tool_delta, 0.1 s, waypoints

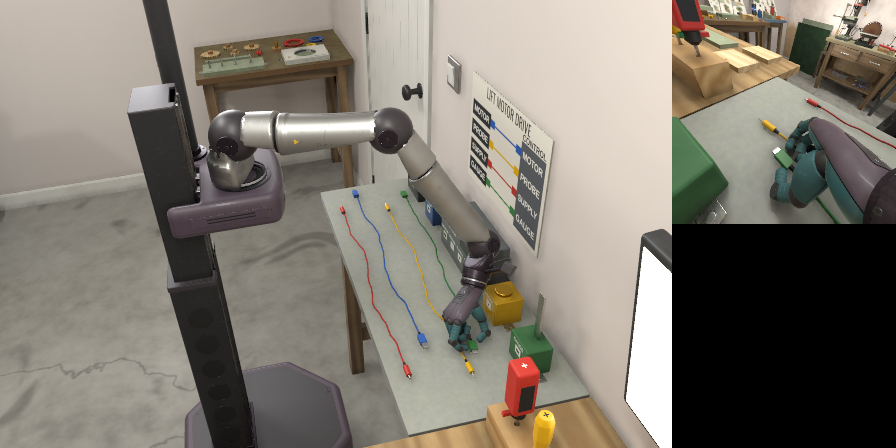R 240 1043 1003, 23 89 -38, -85 0 -53, 16, tips 17 25 106, 17 69 108, 6 43 74, -10 40 66, -21 39 60. Base. Camera 1044, -4 56 83, 100 7 0

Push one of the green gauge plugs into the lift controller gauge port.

R498500504500500502501t500500500i500500500m501500500r500500499l501500500 B500500500
